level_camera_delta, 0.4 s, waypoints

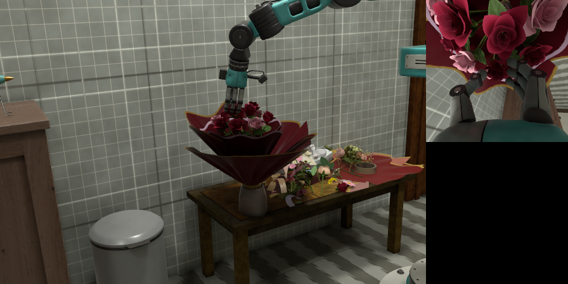R 48 223 1283, -18 95 25, -3 24 -97, 33, tips 0 -24 122, 19 22 123, 0 23 123, -19 21 123. Camera 604, -1 25 97, 100 6 0

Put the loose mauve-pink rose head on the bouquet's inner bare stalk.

R499498498501500500486t500502499i500499500m500498500r500500500
